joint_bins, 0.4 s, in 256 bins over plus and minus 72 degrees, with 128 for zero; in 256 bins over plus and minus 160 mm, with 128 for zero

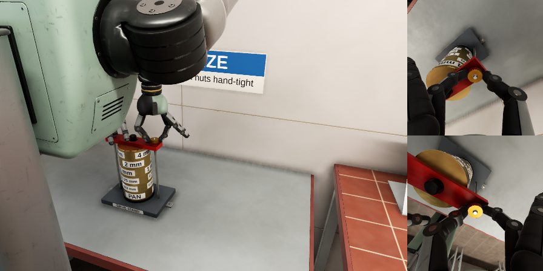R joints 114 10 -121 125 -55 6 -106, 369 -28 259, -1 1 -100, 59 -81 -2, 22, tips 0 -21 145, 23 99 132, 0 19 147, -23 100 132. L joints 107 30 -116 133 -68 -1 56, 370 127 258, 1 1 -100, 68 73 1, 22, tips 0 21 145, 23 -99 133, 0 -19 147, -23 -103 129. Torso joints 861. Base. Camera -329 -433 650, 85 29 -43, 33 -94 1

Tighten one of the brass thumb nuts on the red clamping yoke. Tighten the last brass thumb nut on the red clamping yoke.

122 131 134 127 120 126 210 10 128 134 125 128 120 135 128 120 125 128 120 135 131 127 124 128 132 129 45 9 128 123 126 128 136 135 128 135 125 128 135 134 128 128 128 128
